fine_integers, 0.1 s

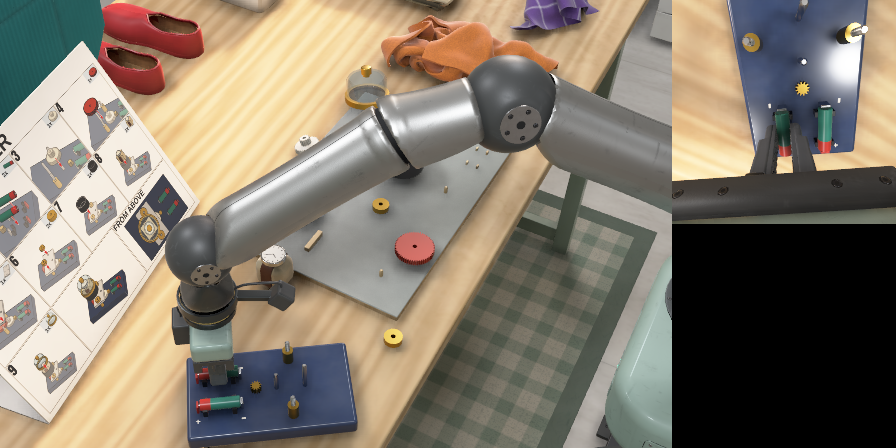R 580 388 48, 1 0 -100, -59 81 0, 13. Base. Camera 121 909 1027, 33 -60 -73, -87 -49 0
57954,38819,4801,-9741,29806,9,1272,0,0,0

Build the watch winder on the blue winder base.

57960,38816,3898,-9753,29828,-9,0,0,3,0
